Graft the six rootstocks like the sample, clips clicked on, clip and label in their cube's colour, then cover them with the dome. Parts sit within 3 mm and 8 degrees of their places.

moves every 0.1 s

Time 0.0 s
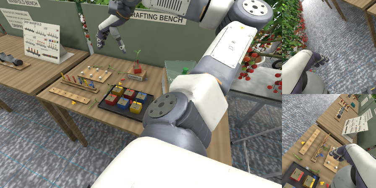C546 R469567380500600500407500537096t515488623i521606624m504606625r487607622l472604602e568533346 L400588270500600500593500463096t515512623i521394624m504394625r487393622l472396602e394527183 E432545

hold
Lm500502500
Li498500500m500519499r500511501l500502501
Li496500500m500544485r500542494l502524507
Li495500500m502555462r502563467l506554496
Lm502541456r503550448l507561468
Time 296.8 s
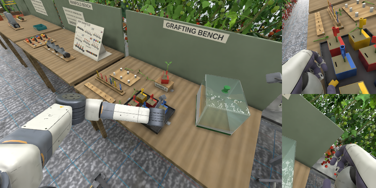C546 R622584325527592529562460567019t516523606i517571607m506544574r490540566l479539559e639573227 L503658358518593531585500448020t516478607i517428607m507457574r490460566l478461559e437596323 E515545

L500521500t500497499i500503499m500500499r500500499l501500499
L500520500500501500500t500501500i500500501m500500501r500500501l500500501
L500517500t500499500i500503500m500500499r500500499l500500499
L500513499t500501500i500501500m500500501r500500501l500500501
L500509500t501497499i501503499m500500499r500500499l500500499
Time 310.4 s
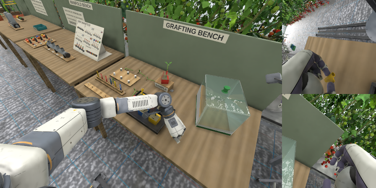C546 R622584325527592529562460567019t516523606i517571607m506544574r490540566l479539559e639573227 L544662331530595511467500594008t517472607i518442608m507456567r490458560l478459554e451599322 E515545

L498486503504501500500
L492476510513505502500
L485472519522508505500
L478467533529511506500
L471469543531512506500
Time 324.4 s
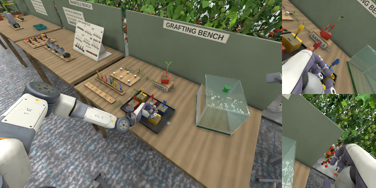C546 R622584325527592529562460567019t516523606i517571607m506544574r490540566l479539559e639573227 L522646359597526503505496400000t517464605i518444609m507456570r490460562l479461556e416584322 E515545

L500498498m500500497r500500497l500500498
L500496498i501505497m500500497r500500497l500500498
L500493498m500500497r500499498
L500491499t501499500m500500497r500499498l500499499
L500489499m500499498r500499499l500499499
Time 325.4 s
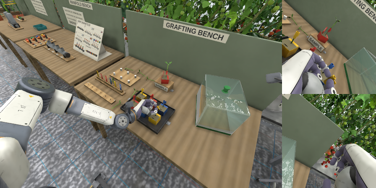C546 R622584325527592529562460567019t516523606i517571607m506544574r490540566l479539559e639573227 L522639359597526503504495400000t518465607i519446607m507455565r490458557l478459552e413579323 E515545

hold
hold
hold
L500494500499499499500
L501487501497498497500e499492502
L504478505490493490500
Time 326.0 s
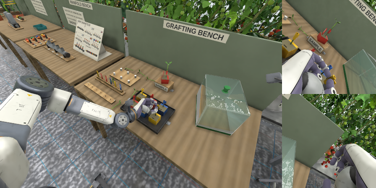C546 R622584325527592529562460567019t516523606i517571607m506544574r490540566l479539559e639573227 L522637359597524504506494400000t518465607i519446607m507455565r490458557l478459552e413578323 E515545

L507473509482489483500
L509467517476485477500
L510464523474483475500
L510462529473482473500
L510464531473482472500
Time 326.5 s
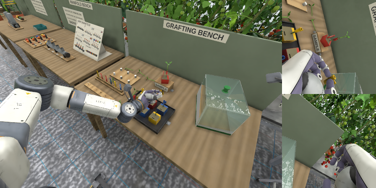C546 R622584325527592529562460567019t516523606i517571607m506544574r490540566l479539559e639573227 L527618370596491527519449416000t518465607i519446607m507455565r490458557l478459552e414577324 E515545

L508470528473481471500
L507477524473481471500
L505485519474481471500
L505488516475480471500
L504494513474480470500
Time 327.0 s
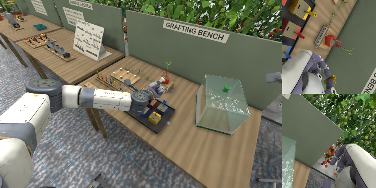C546 R622584325527592529562460567019t516523606i517571607m506544574r490540566l479539559e639573227 L529608382570469564506413452000t518465607i519446607m507455565r490458557l478459552e421582325 E515545

L504497511474480470500e519515500
L503502509474479470500
L503505506475479470500
L504511503475478470500
L505513500475478471500
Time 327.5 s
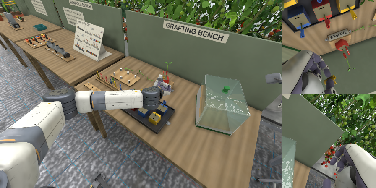C546 R622584325527592529562460567019t516523606i517571607m506544574r490540566l479539559e639573227 L529611386528479594469406488000t518465607i519446607m507455565r490458557l478459552e430591324 E515545

L506517497475477471500t500495497i500503499
L506519494475477471500
L507523490475476471500
L508524487476476473500
L510527484476475474500
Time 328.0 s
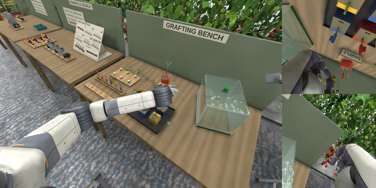C546 R622584325527592529562460567019t516523606i517571607m506544574r490540566l479539559e639573227 L530623382487517598430429503000t518465606i519445608m507455565r490458557l478459552e442603319 E515545

L512528482476474474500
L514530478475473474500
L514530476475472475500
L516530474475472477500
L517529471475472478500
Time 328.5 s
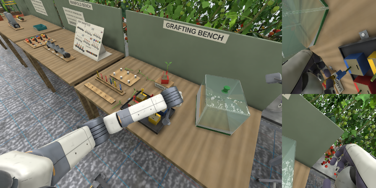C546 R622584325527592529562460567019t516523606i517571607m506544574r490540566l479539559e639573227 L536639370464563569409462488000t518465606i519445608m507455565r490458557l478459552e456614310 E515545

L521528466474472479500
L523527462474471480500
L525527459474471482500e523510483
L525529459474470483500e512503494
L521530465475471485500e504497503
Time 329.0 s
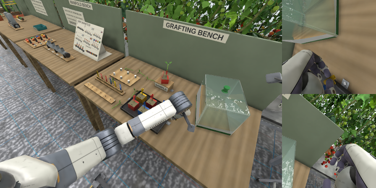C545 R622584325527592529562460567019t516523606i517571607m506544574r490540566l479539559e638573228 L547653350468593517413478456000t518465606i519445608m507455565r490458557l478459552e467620301 E515545

L518532472475473487500e502496504
L512531482480478490500e500496504
L508528490485484493500e499498502
L504522497492491496500e499500500
L501517499
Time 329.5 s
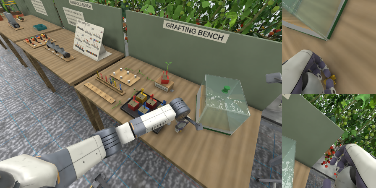C546 R622584325527592529562460567019t516523606i517571607m506544574r490540566l479539559e639573227 L552666342480597484425474439000t518465606i519445608m507455565r490458557l478459552e468619302 E515545

L500509500
hold
L500500500
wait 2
Rt501501500i500499500 Lt500498499i500502499
Rt501504499i500496499m500500498r500500498l500500498 Lt499500500i500501500
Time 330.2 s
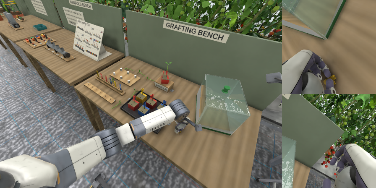C546 R622584325527592529562460567019t517523606i517571607m506544574r490540566l479539559e639573227 L552668341480597484425475439000t518465606i519445608m507455565r490458557l478459552e468619302 E515545

Rt500501500i499499500m500500501r501500500l501500500 Lt500502500i500498500
Rt500503500i500497500m500500499r500500499l500500499 Lt500505501i499495500
Rt500499500i500499500m500500501r500500501l500500501 Lt500511500i499487499m500500502r500500502l500500502
Rt500502499i500497499m500500498r500500499l500500499 Lt499510500i498485499m500501505r500502503l501502503
Rt500499501i500500501m500500501r500500501l500500501 Lt500508501m500500506r500501506l501502503
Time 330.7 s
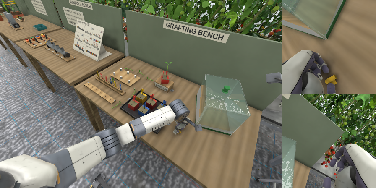C546 R622584325527592529562460567014t517526605i517567607m506543572r490540565l479539558e639573227 L552668341480597484425475439017t517475606i517431608m507456568r490460560l479460554e468619302 E515545

Ri500501501 Lt499503500i499495500m499500506l500500502
Rt500499501 Lt500501500m499500505r500500504l500500502
hold
Lr500500502l500500502
Ll500500502
L500496500
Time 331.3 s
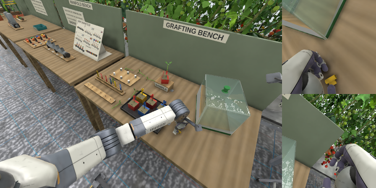C546 R622584325527592529562460567016t517525606i517569608m506543574r490540566l478539559e639573227 L552668341480597484425475439020t517477606i517429608m506456574r490460566l478460558e468619302 E515545

L500490500
L498480501500499500500l500500501
L495471503500498500500
R499497500 L485464511501494499500
R498493500 L472460523501488498500l501501501
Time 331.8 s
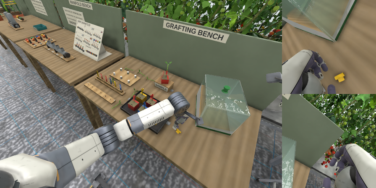C546 R622584325527592529563460567016t517525606i517569608m506543574r490540566l478539559e638573228 L549656344482597484428476435020t517477606i517429608m506456574r490460566l478460559e466618304 E515545

R491491502498500500500 L460460533502484498500
R482492505495501500500 L454461538503483498500
R468501509492501501500 L451464538504484498500
R455514512489502501500 L448466536504484498500
R447528514488502501500 L446466532505485498500
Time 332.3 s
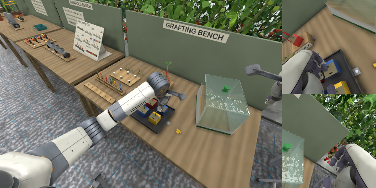C546 R609585328526595518564469570016t517525606i517569608m506543574r490540566l478539559e635577242 L526638361490598486448483416020t517477606i517429608m506456574r490460566l479461560e452615310 E515545

R445536514489502500500e472518556 L444466528505485499500e464491508
R446542513489502501500e476506547 L442466526506485499500
R449545511490502501500e479492542 L442466524506485499500
R452547511491502501500e480486539 L441466521507486498500
R454550511491501501500e475495537 L441465519507486498500
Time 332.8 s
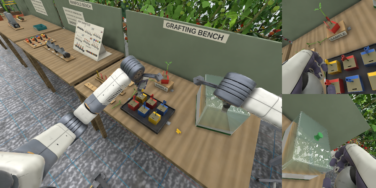C546 R584606333526597501567481572016t517525606i517569608m506543574r490540566l478539559e623578266 L499622373496600495469494405020t517477606i517429608m506456574r490460566l479461560e434611312 E515545

R455551511491501501500e470506535 L440466517508486499500
R455554510491501501500e468506534 L439465515509486499500
R458554509492501501500e468497533 L440465511510486499500
R461556509492501501500e467496531 L440464508510486499500
R464557508492501501500e465508526 L439463503511485500500
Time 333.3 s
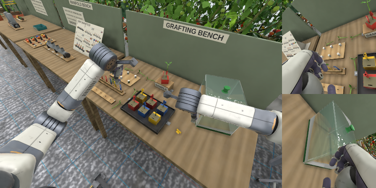C546 R564632337525596487568493573016t517525606i517569608m506543574r490540566l478539559e608579282 L470605380498600509493509401020t517477606i517429608m506456574r490460566l479461560e417607310 E515545

R467559508492501501500e462522520 L439463499513485500500
R472556507493501501500e465527513 L443463492515485500500
R478550505495501501500 L448462482517485500500
R485540503497501501500 L458466477516486500500
R492527501 L470474481514488501500
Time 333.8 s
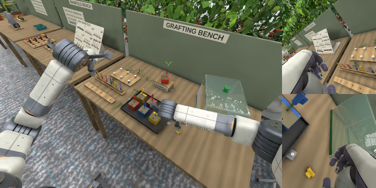C546 R553655340523594477570500572016t517525606i517569608m506543574r490540566l478539559e593589288 L445587374493594533516534407020t517477606i517429608m506456574r490460566l479461560e400604302 E515545

R498517501 L481484489510492501500
R500508501500499500500 L490492497
L496498501501499500500
hold
hold
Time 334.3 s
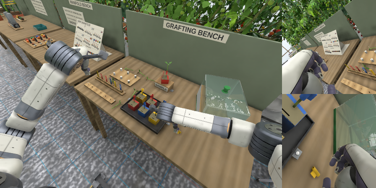C546 R552658340524594477569500572016t517525606i517569608m506543574r490540566l478539559e591592288 L441584373491592539521540411020t517477606i517429608m506456574r490460566l479461560e396603299 E515545

hold
R501504499
R502508499 L500500500
R502512499
R501513499
R501515499
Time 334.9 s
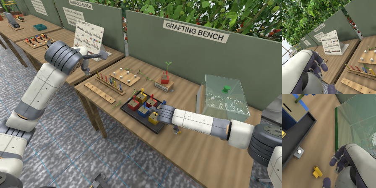C546 R553662339524594477569500572016t517525606i517569608m506543574r490540566l478539559e591593287 L441584373491592539521540411020t517477606i517429608m506456574r490460566l479461560e396603299 E515545

R501515499501500500500
R500514500e497503500
R500513500
R500511500
R500510500
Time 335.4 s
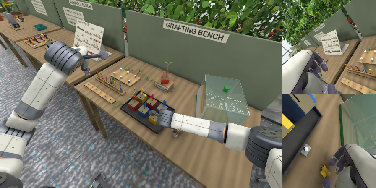C546 R553669339524595478569500572016t517525606i517569608m506543574r490540566l478539559e589596287 L441584373491592539521540411020t517477606i517429608m506456574r490460566l479461560e396603299 E515545

R500508500
R500506500
hold
hold
hold
Rt500505500i500495501
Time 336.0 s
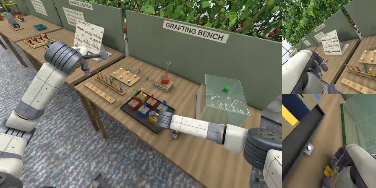C545 R553671340524595478569499572016t517525606i517569607m506543574r490540566l478539559e589597287 L441584373491592539521540411020t517477606i517429608m506456574r490460566l479461560e396603299 E515545

hold
hold
Ri501495500
Ri501495500
Rt501501500i501495500
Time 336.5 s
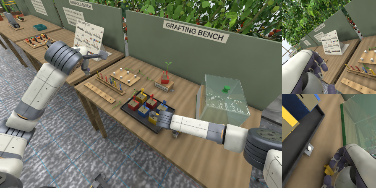C546 R553670340524595478569499572007t517530607i518563607m506543574r490540566l478539559e589597287 L441584373491592539521540411020t517477606i517429608m506456574r490460566l479461560e396603299 E515545

Rt500503500i500495501
Rt501500499i500499500
Rt501502498i500498499m500500498r500500498l500500498
Rt501503498m500500497r500500497l501500497
Rt500504499i500496499m500500497r500500497
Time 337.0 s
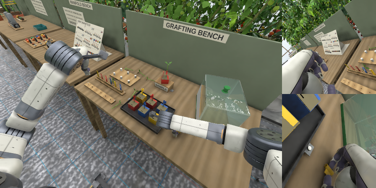C546 R553671340524595478569499572006t518531606i518561607m506543573r490540565l478539558e589597287 L441584373491592539521540411020t517477606i517429608m506456574r490460566l479461560e396603299 E515545

R500501499m500500497r500500497l501501497
R500500499m500500497r500500497
R500499499m500500497r500500497l500500498
R500497499m500500497r500500497l500500498
R501494500t500502499i501497499m500500497r500501498l500501498
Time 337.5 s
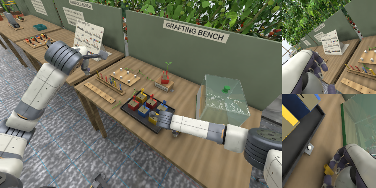C546 R553670339523595478569500572006t517531607i518561608m506543567r490540560l479540554e589597286 L441584373491592539521540411020t517477606i517429608m506456574r490460566l479461560e396603299 E515545

R501490500t500501499i500498499m500501498l500501499
R500487500m500501500r499502500
R500485500m500500502l500500501
R500486500r500500501
R500487500
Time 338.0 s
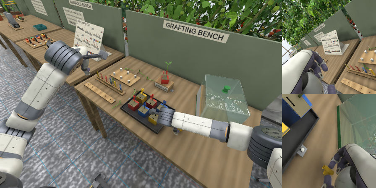C546 R553664339523595478569500572006t517531607i518561608m506544567r490542559l478541554e591594287 L441584373491592539521540411020t517477606i517429608m506456574r490460566l479461560e396603299 E515545

hold
R500497501
hold
hold
hold
R500494502500500501500
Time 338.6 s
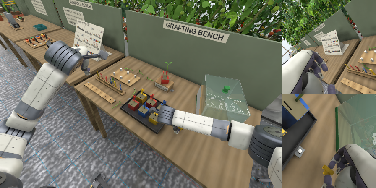C546 R553662339524595478569500572006t517531607i518561608m506544567r490541560l478541554e591593287 L441584373491592539521540411020t517477606i517429608m506456574r490460566l479461560e396603299 E515545

R500488505501499503500
R500480513504497510500
R498476519507494517500e526485492
R496471526509492524500
R494470528511491529500
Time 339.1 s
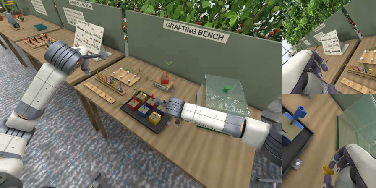C546 R551653346506599486563507577006t517531607i518561608m506544567r490541560l478541554e599588285 L441584373491592539521540411020t517477606i517429608m506456574r490460566l479461560e396603299 E515545

R491471528512490532500
R488473527513490533500t500502499i501496499
R485476524514489533500t500503499e523504477
R482479521514489534500t500503498m500500499r500501499
R480482517514489534500t500504498i501495498m500501498l500500499
